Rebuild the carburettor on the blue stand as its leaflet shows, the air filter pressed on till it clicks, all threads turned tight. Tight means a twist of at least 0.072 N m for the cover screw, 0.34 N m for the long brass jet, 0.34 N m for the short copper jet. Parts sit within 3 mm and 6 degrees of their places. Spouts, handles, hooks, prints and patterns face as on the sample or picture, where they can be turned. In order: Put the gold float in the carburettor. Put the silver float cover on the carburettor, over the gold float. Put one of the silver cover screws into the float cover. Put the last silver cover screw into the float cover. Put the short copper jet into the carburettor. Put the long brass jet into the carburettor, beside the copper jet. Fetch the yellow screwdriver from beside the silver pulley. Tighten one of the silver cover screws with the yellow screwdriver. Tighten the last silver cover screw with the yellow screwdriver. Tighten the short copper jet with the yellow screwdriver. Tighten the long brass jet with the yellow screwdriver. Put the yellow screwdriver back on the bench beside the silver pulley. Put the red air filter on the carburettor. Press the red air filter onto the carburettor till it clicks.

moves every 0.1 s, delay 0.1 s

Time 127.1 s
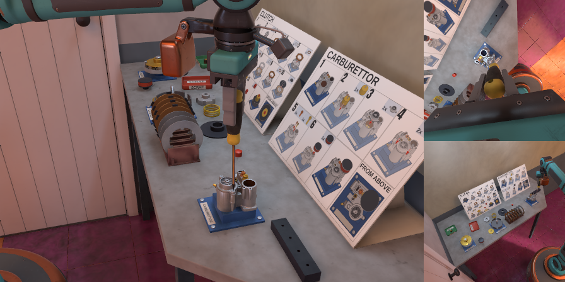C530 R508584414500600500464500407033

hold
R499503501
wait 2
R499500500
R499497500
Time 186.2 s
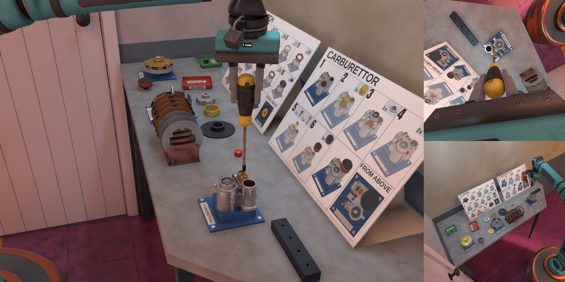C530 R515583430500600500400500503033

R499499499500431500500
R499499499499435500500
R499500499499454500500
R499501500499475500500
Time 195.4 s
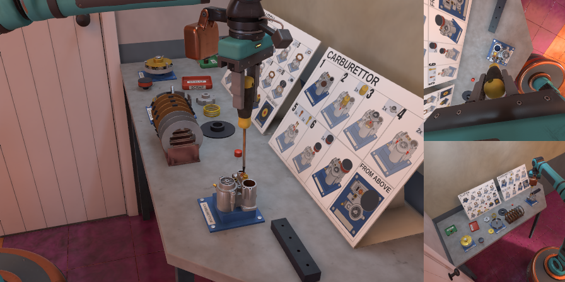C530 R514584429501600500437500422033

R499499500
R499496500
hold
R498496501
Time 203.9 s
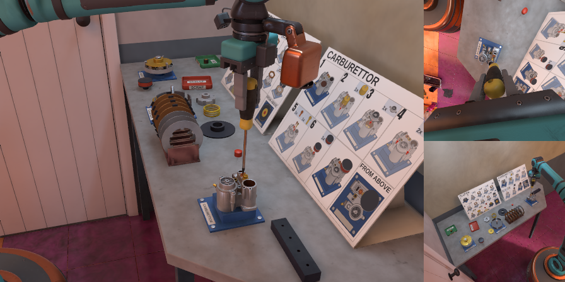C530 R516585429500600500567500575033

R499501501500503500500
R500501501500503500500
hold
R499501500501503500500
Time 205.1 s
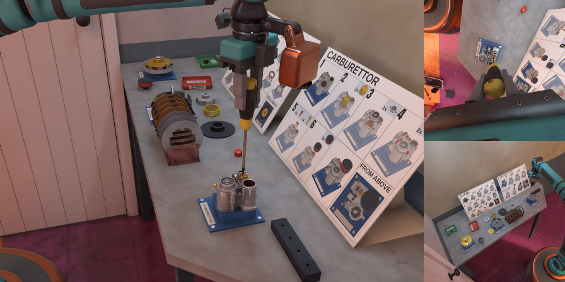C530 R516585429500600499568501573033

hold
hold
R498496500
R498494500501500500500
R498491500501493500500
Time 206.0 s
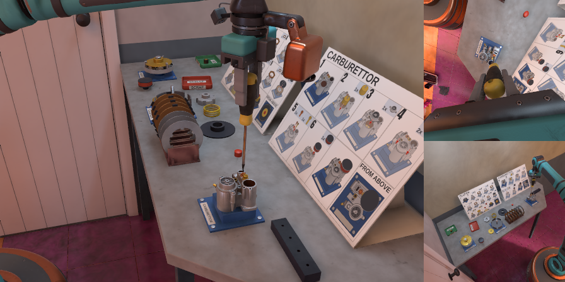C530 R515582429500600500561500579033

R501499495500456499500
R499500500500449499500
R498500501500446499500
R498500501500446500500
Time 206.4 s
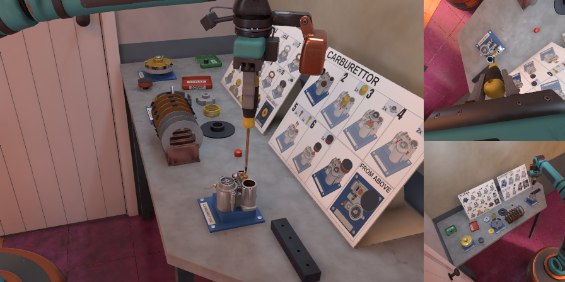C530 R516582426500600500516500599033

R498499501500445500500
R498499501500445500500
R498500501500448500500
R498500501500463500500
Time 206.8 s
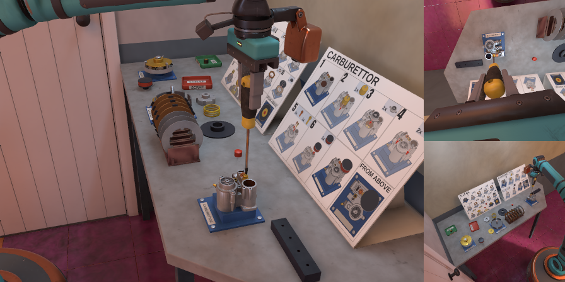C530 R516583427500600500454500589033

R498501501
R499502501
R499503500500499500500
R499502500
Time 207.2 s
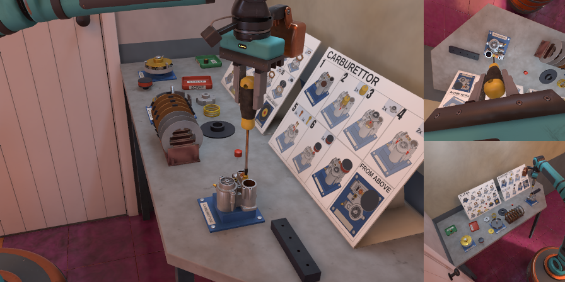C530 R516583427500600500428500570033

hold
hold
R499500501500521500500
R500501500500542500500
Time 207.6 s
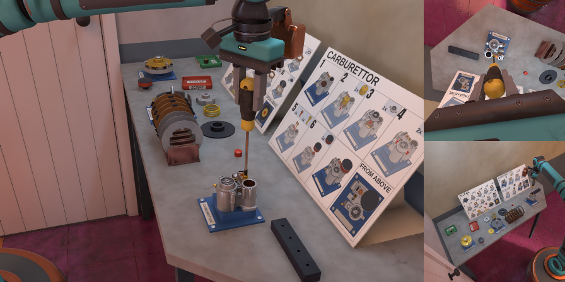C530 R516584427500600500428500570033

R500501500500559500500
R500500500500564500500
R500500500500565500500
R499500500500566500500
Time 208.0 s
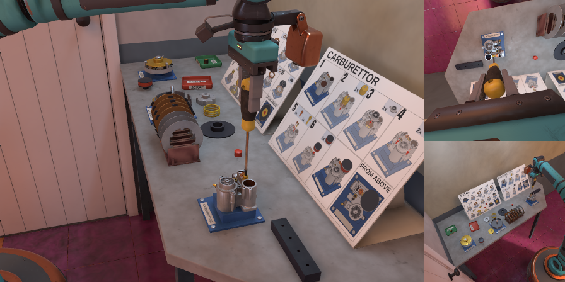C530 R516584426500600500475500597033

R499500500500566500500
R499500500500566500500
R499499500500566500500
R499499500500562500500
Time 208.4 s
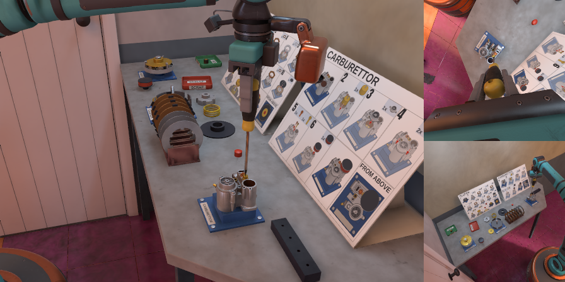C530 R516584426500600501548499588033

R499496500500543500500
R499494500500517500500
R499493501500483500500
R498495501500456500500
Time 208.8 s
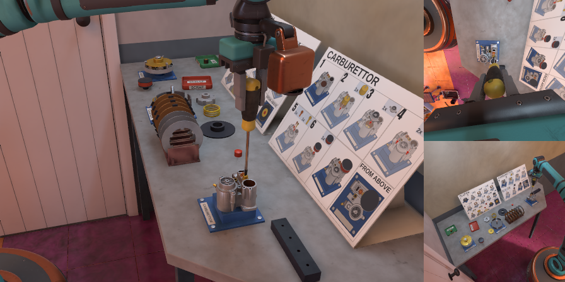C530 R516584426500600500587500550033

R498497502500438500500
R498498501500432500500
R499498501500431499500
R498499501500432499500
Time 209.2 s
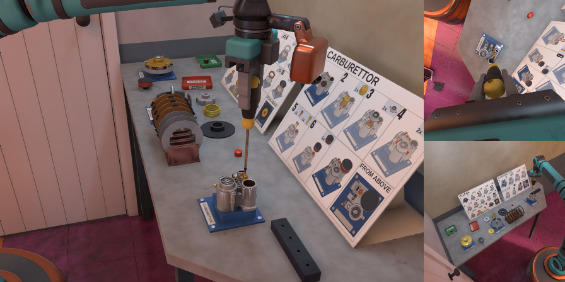C530 R516583426500600500545500589033

R498499502500432499500
R498499502500431500500
R498498501500431500500
R498499500500431500500
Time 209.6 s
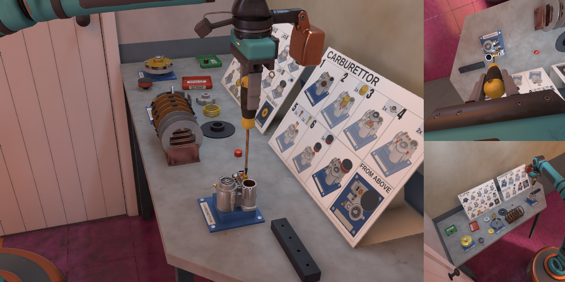C530 R516583427501600500467500595033

R497498500500431500500
R497499500500431500500
R498499500500431500500
R498499500500431500500
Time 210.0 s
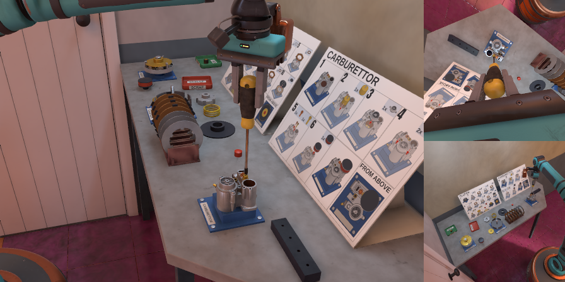C530 R516583427500600500409500542033

R498499500500431500500
R498498500500435500500
R498499500500454500500
R499500500500475500500
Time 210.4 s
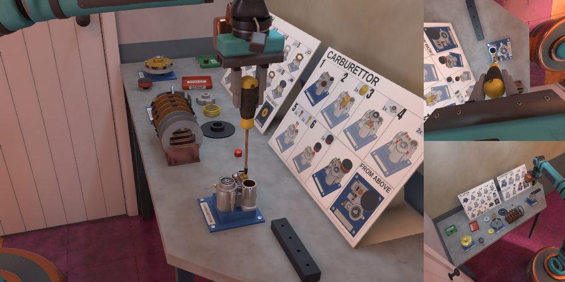C530 R515583426500600501407501464033

R499503500
R499503500
R499503500
R499502500499500500500
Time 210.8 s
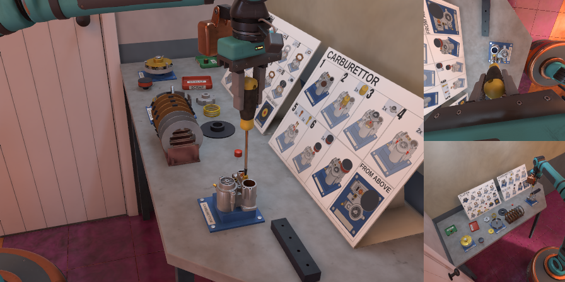C530 R515583426500600501417501445033

hold
hold
hold
R499499500
R499496500
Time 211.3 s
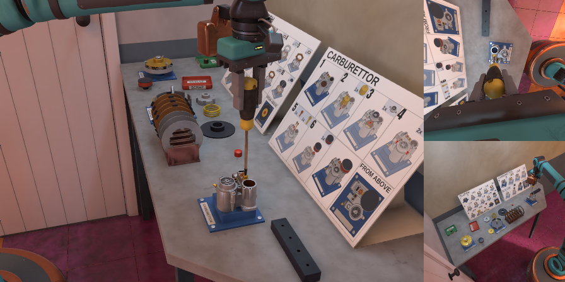C530 R515583426500600501417501444033

hold
R499496500
R499500500
R499504500
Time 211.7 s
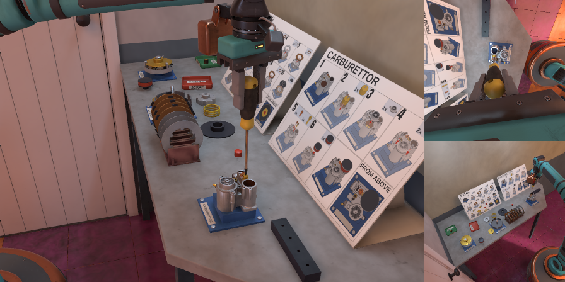C530 R515583426500600500417500444033

hold
hold
hold
hold
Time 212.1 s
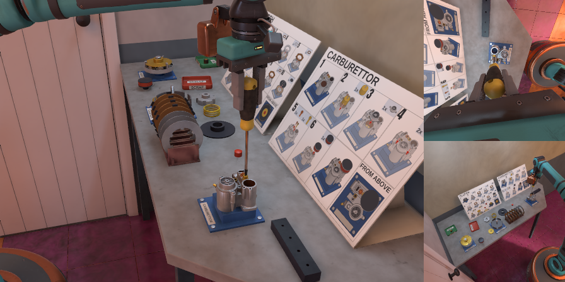C530 R515583426501600500417501445033

R500499500
R499496500
R499496501
hold
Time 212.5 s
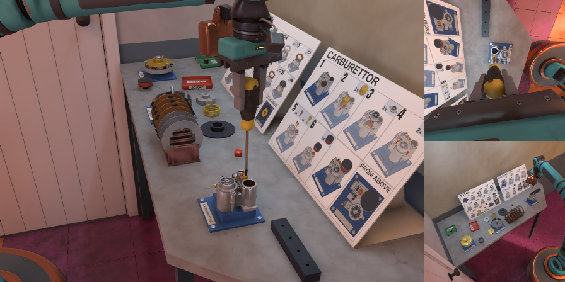C530 R516583426500600500417500445033

R498500501
R499504501
hold
hold
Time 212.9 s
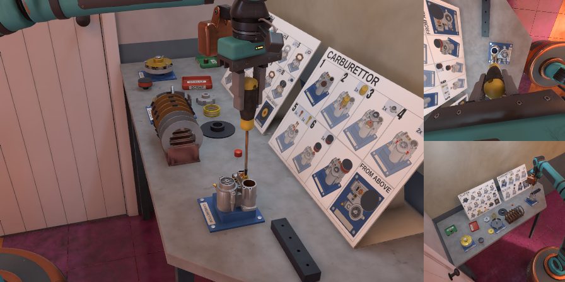C530 R516583426500600500417500445033

hold
R499499500
R499496500
R499496501
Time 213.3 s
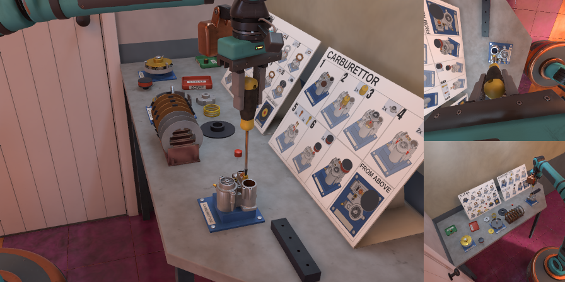C530 R516583426500600500417500445033

hold
R498500501
R498504501
hold
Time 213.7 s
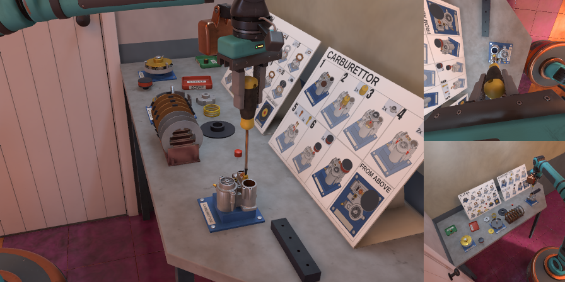C530 R515583426500600500417500445033

R499502501
hold
hold
R500500501501522500500
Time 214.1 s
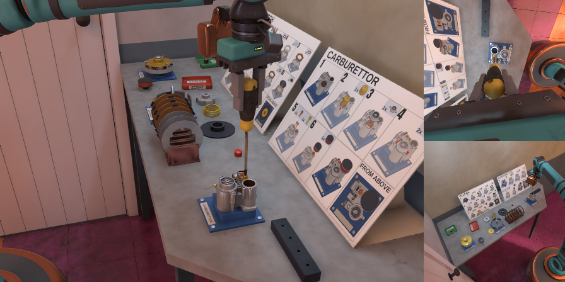C530 R515584426500600500417500445033

R499500501501545500500
R500501501501564500500
R500501501500569500500
R500501501500570500500
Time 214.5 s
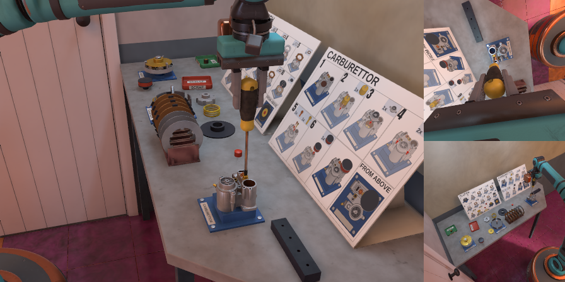C530 R516584427500600500400500490033

R500501501500570500500
R500501501500570499500
R500501501500570499500
R500501500500570500500
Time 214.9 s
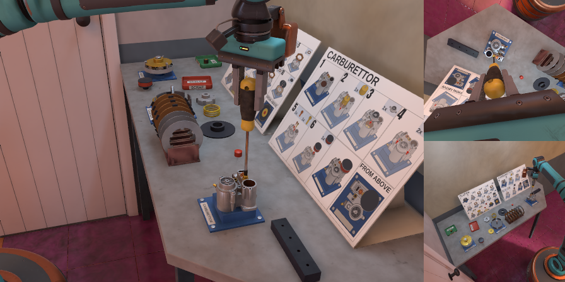C530 R516584427500600500424500565033

R500501500501570500500
R500500500501570500500
R499500500500570500500
R499500500500570500500
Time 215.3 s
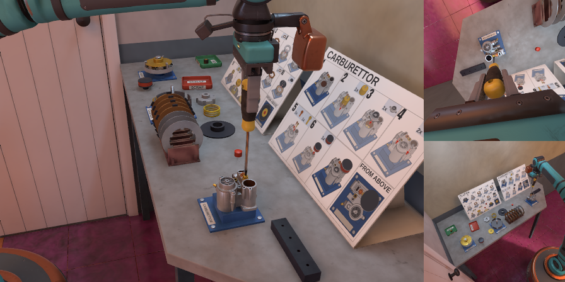C530 R516584426500600500495500600033

R499500500500571500500
R499499500500571500500
R499499500500567500500
R499496500500546500500
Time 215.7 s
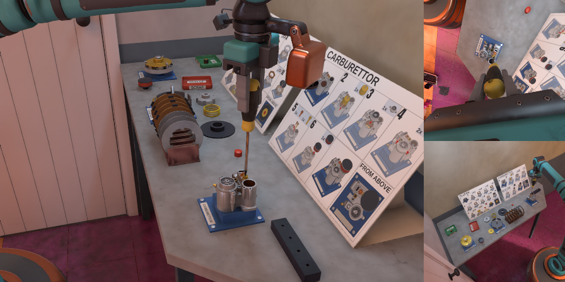C530 R516584426500600500570500572033

R499494500500519500500
R499493501500483500500
R498495501500456500500
R498497502500438500500
